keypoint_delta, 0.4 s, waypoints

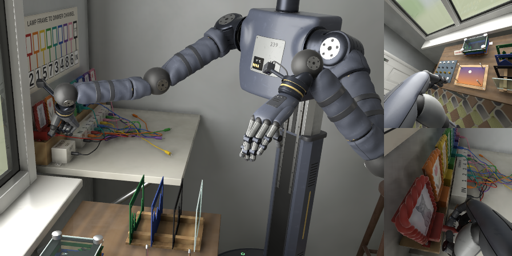R -452 553 1388, -49 87 -2, 27 18 95, 0, tips 14 37 105, 19 58 108, 7 45 62, -10 43 56, -22 42 51. L 187 385 952, 0 100 0, 79 0 61, 96, tips 15 12 123, 21 -106 124, 4 -106 125, -13 -107 122, -28 -104 102. Base. Camera 646, 2 34 94, 100 -5 0

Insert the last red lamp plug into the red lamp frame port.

R497500500500499496502501505t500498500i500502500m500500501r500500500l500500500 L497500500501500499501501499 B500500500
